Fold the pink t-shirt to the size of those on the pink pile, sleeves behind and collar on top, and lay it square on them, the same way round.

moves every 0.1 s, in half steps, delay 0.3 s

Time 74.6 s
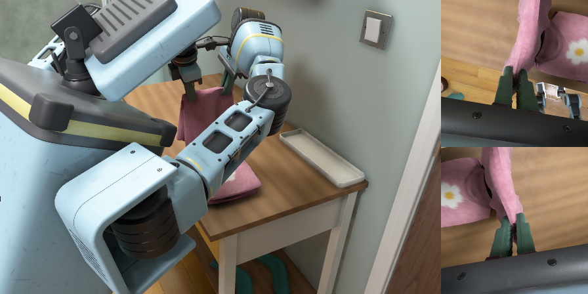C531 R504605506473595516460474588008e524578424 L480606495505595530540526412007e412561518

R500504500 L500504500
R498508500 L498508500
R496514502502498500500 L498514500502498500500
R496518502 L498518500
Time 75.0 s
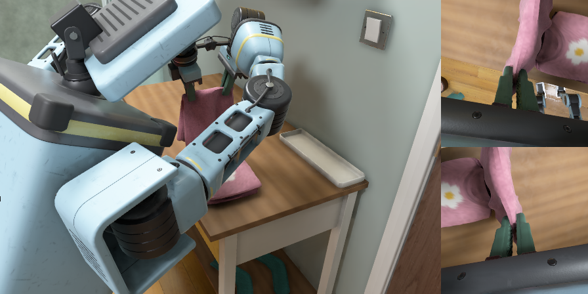C531 R504605506473595516460474588008e524578424 L480606495505595530540526412007e412561518

R496524500502498502500 L498524500502498500500
R498528500 L496528500502498502500
R498530500504500502500 L496530500504500502500
R498530500 L500528498504500502500
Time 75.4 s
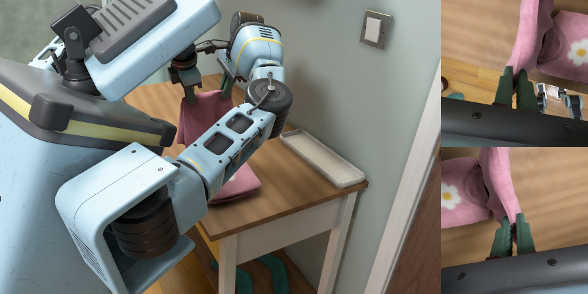C531 R503608506473595517460473587008e525580424 L479608495505595531540527412007e412562518

R503528492504498502500 L505528490504500502500
R507526484506498502500 L507526482504500500500
R512524477 L510524477504500500500
R512522473504500502500 L512522473504500502500
